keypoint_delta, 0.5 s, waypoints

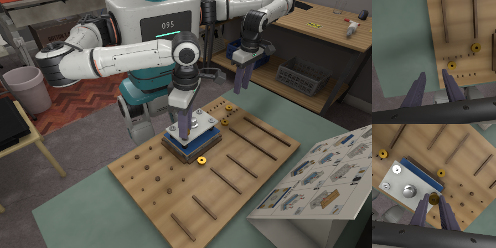R 4 482 477, 0 100 0, -32 0 -95, 26. L 228 516 752, 0 100 0, -74 0 -68, 42. Base. Camera 619, 1 69 72, 100 -1 0

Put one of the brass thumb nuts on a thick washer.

R500509500498500496501500504 L500500500
